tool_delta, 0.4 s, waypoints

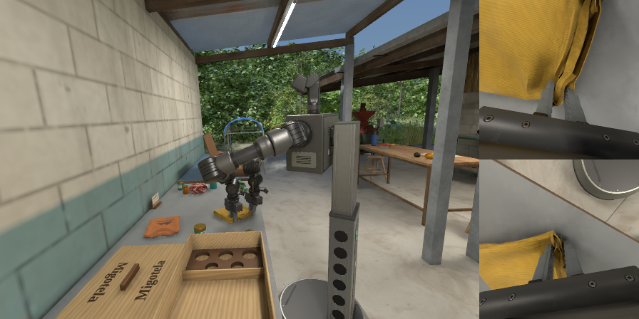R 44 583 1288, -14 99 7, 63 15 -77, 17. L -66 583 1211, -4 99 16, 62 15 -77, 17. Base. Camera 602, -1 19 98, 100 5 0

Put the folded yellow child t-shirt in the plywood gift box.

R500494503500500500489 L500495503499500500489 B500500500
